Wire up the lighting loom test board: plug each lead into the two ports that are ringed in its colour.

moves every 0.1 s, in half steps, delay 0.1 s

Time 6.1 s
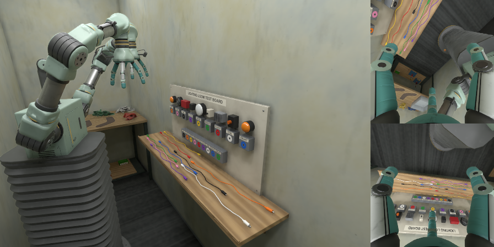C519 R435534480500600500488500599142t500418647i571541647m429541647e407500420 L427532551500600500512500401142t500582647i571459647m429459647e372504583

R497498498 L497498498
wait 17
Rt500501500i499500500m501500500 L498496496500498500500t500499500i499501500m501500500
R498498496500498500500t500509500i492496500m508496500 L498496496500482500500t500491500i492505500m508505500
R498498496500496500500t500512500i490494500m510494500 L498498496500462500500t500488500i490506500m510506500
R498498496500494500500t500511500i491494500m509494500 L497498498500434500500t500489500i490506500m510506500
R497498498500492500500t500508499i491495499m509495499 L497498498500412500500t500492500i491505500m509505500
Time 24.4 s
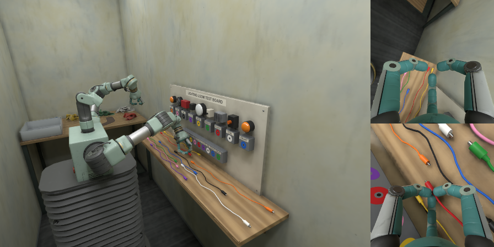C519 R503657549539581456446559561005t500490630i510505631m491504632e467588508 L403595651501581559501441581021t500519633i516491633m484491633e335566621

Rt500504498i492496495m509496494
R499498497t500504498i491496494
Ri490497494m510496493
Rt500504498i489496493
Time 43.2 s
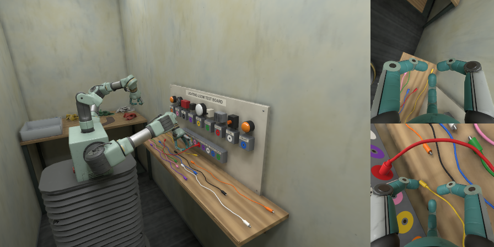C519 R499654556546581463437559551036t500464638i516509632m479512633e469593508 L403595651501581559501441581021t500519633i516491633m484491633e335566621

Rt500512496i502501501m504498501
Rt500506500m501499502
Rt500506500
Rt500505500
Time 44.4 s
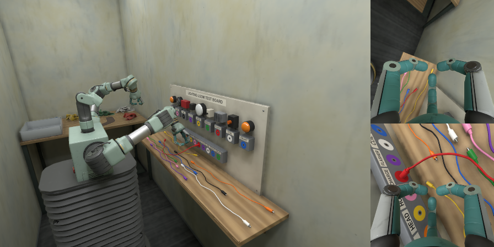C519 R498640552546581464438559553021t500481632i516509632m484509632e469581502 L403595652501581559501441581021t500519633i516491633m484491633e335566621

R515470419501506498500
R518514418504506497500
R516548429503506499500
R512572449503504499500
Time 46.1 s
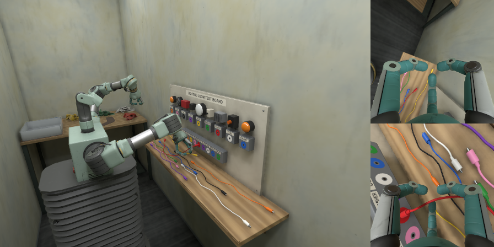C519 R502651533546581463443559557037t500481633i517509633m463521642e481587486 L403595651501581559501441581021t500519633i516491633m484491633e335566621

Rm491505504
Rm491505503
Rm492505503
Rm492505502
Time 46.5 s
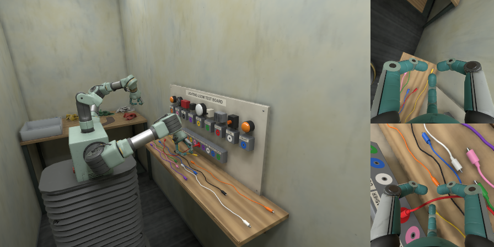C519 R502651533546581463443559557047t500481633i517509633m452528646e481587486 L403595651501581559501441581021t500519633i516491633m484491633e335566621

Rm492505502
Rm491505501
Rm491505501
Rm491505500
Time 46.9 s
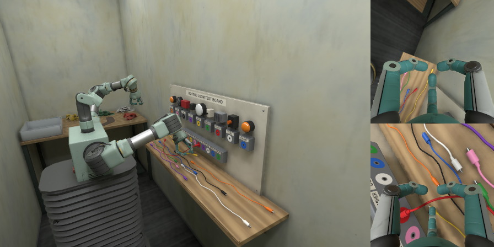C519 R502651533546581463443559557055t500481633i517509633m441534648e481587486 L403595651501581559501441581021t500519633i516491633m484491633e335566621

R501498498m491505499
R506504506m491505498
R512510516
R517516528
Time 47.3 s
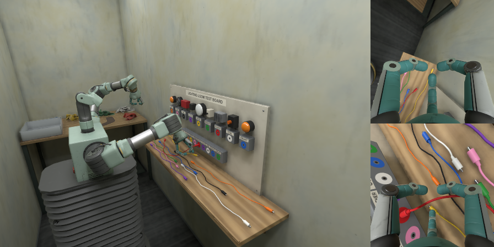C519 R503652534546581463443559557063t500481633i517509633m431540647e480588487 L403595651501581559501441581021t500519633i516491633m484491633e335566621

R520518534
R519520529
R513522518
R505518507
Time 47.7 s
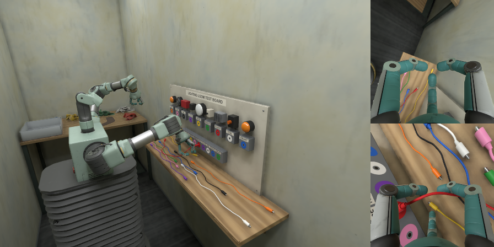C519 R507656540546581463443559557063t500481633i517509633m430541647e479592493 L403595652501581558501442581021t500519633i516491633m484491633e335566621

R500512500
R494506490
R488502480
R484500471
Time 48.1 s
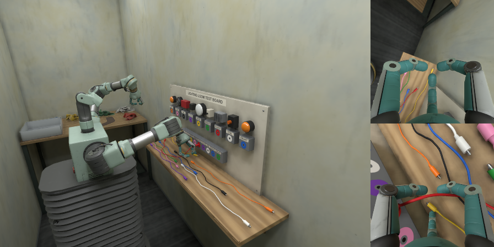C519 R506658539546581463443559557063t500481633i517509633m430541647e480593492 L403595651501581559501441581021t500519633i516491633m484491633e335566621

R482498467
R480498466
R481496469
R487492479
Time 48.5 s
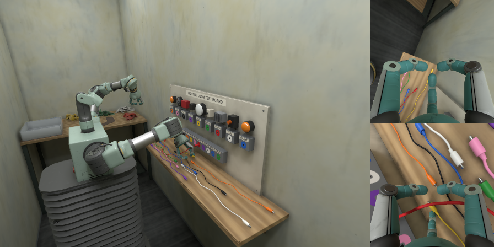C519 R503658535546581463443559557064t500481633i517509633m429541646e481592489 L403595651501581559501441581021t500519633i516491633m484491633e335566621

R494486490
R499476497
R502470501
R500476500
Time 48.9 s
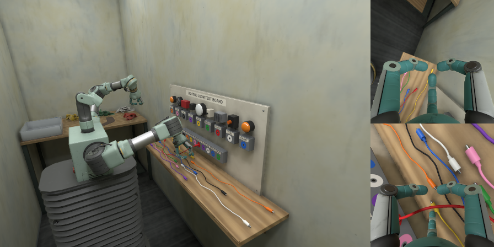C519 R503655533546581463443559557064t500481633i517509633m429541646e481589486 L403595652501581559501441581021t500519633i516491633m484491633e335566621

R498486499
hold
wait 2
R499498502t500488502m504498500
R498498508500496500500t500493500m511494500
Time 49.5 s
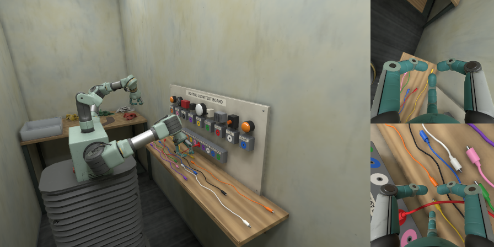C519 R503653533546581463443559557064t500481633i517509633m430541647e481588487 L403595651501581559501441581021t500519633i516491633m484491633e335566621

R497500519499494502500
R495500529499490502500t500501499m510494500
R497500539496488503500m510494500
R494498547496484503500m510494500
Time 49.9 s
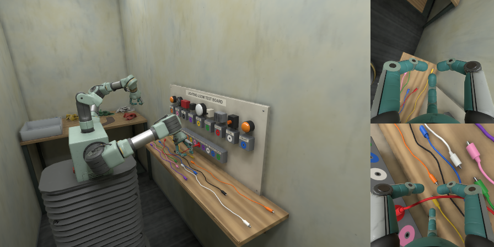C519 R502654537547581465440559554059t500474633i517509633m442534647e479589491 L403595651501581559501441581021t500519633i516491633m484491633e335566621

R494500552496484503500t500492505m510494500
R493500551499484502500t500488506m510494500
R494500547499486502500m510494500
R497498539499488502500m510494499
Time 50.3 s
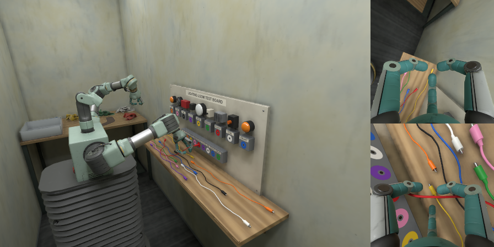C519 R501654546549581467435559547055t500466638i517509633m454527647e476590498 L403595651501581559501441581021t500519633i516491633m484491633e335566621

R499498531497490501500m510494495
R500496525m510494491
R499496522496490500500m512493487
R499496518m510494490
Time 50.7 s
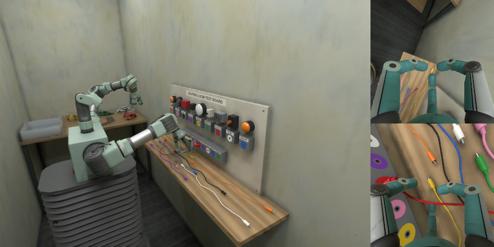C519 R501654550549581469433558546048t500461639i517509633m467519641e474591501 L403595651501581559501441581021t500519633i516491633m484491633e335566621

Rm510494494
Rm509495498
Rt500501499i499500499m505497499
Rt500515491i485492490m513493492
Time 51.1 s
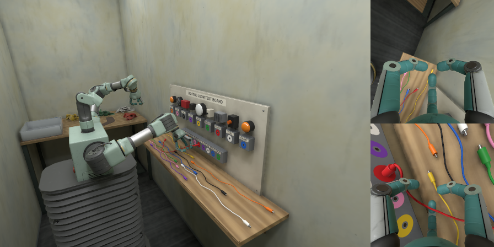C519 R501654553550581469432559543038t500463639i517509633m478512633e473591502 L403595652501581558501442581021t500519633i516491633m484491633e335566621

Rt500526482i474485477m523487480
Rt500530477i470482467m528484471
Rt500521486i477487480m523487481
Rt500510498i485495495m515491493
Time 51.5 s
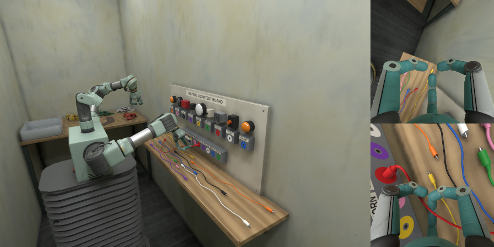C519 R501654553550581469431559543001t500485623i499496617m495506620e473591502 L403595651501581559501441581021t500519633i516491633m484491633e335566621

Rt500506501i490497501m509492498
Rt500506500i491498500m507492498
Rt500506499i493499500m506493498
Rt500504500i496501503m502495500
R505502496t500503500i498502504m501496501
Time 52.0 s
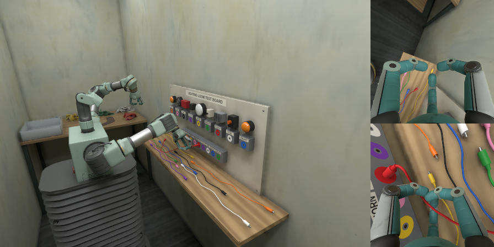C519 R501654553550581469431559542004t500484631i497495626m495507629e473591502 L403595651501581559501441581021t500519633i516491633m484491633e335566621

R511510492500498500500i499503503m500496500
R522522489500494500500t500503499i500503503m500496500
R529530489500492500500t500502499i501503503
R529534489m500496499
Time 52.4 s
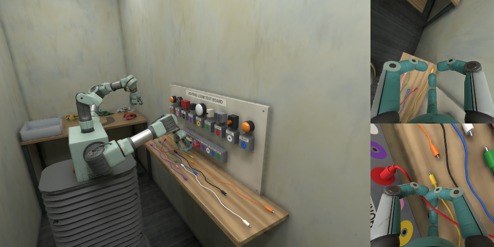C519 R503657552551581470431559541005t500483632i497496628m494507632e474592501 L403595651501581559501441581021t500519633i516491633m484491633e335566621

R522532489502496501500t500502499i502503503m500496499
R514528492
R508526493m500497499
R505520496t500502499i502504503
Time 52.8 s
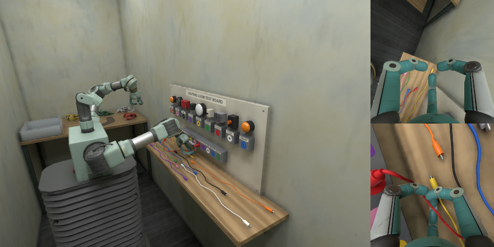C519 R507663550551581471429559540005t500483633i497496628m493507633e477597499 L403595651501581559501441581021t500519633i516491633m484491633e335566621

R502512496m500497499
R500506496
hold
R500502496
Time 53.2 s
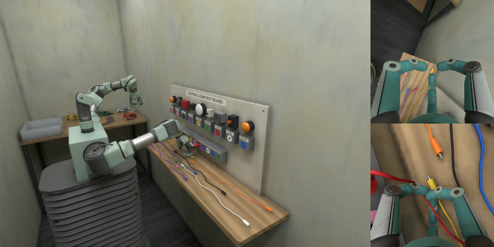C519 R508665550552581471430559540005t500483633i497496628m492507633e477598499 L403595651501581559501441581021t500519633i516491633m484491633e335566621

Ri502503504
hold
Rt500501500
hold
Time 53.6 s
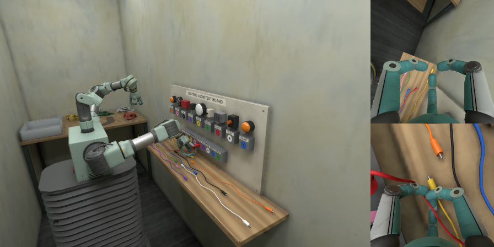C519 R508665550551581472430559540006t500483633i497496628m492507633e477598499 L403595651501581559501441581021t500519633i516491633m484491633e335566621

Ri503504504m501498500
R499500497t500496504i511509509m494502504
R499496497t500483511i529519516m480510511
R498490499t500473512i540526517m471515512
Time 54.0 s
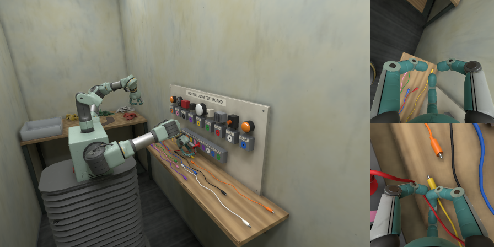C519 R508664551552581472430559540010t500478638i502499632m487508636e477598499 L403595651501581559501441581021t500519633i516491633m484491633e335566621

R498486499t500475509i541526514m471517510
R496488498t500481503i541528510m473517506
R496488500t500489500i535524504m477516504
R493488501502498505500t500495498i527521500m480516502
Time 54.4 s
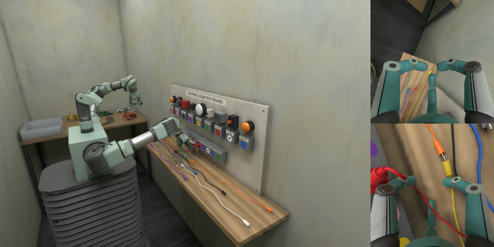C519 R507660551551581472430559540072t500453646i538519645m462519646e476596499 L403595651501581559501441581021t500519633i516491633m484491633e335566621

R487488502504498509500t500494500i503507500m500504500
R481490501507498516500t500503502i466484488m534484487
R475488500508498518500t500523499i444470471m554471470
R474484497510498519500t500538490i450471453m547473453
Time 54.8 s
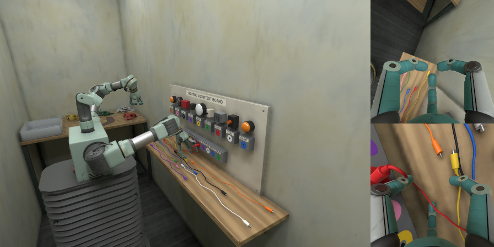C519 R505659552545586475425552541041t500456647i519511638m483510638e477595497 L403595652501581558501442581021t500519633i516491633m484491633e335566621

R474482497512496520500t500498500i514508503m484509503
R476484498512496520500t500484502i531521518m467522518
R476486498512498523500t500476505i530522521m464524522
R476488498511498522500t500491500i521514510m478514510
